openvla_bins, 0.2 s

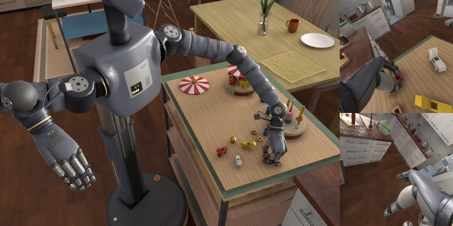R -241 141 720, 5 74 67, 76 40 -51, 96, tips 15 -12 123, 21 106 124, 4 106 125, -13 107 122, -28 104 102. L 431 202 1251, -20 75 63, -14 -66 74, 21, tips 15 -30 125, 24 -67 126, 6 -64 125, -10 -40 66, -22 -39 59. Base. Camera 1903, -5 -74 -67

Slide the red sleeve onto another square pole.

128 128 128 128 128 128 255 128 128 128 128 128 128 128 128 128 128 128 128 128 128 128 128 129 129 128 128 128 29 128 125 128 128 132 128 128 131 128 128 128 128 128 128 128 128 128 128
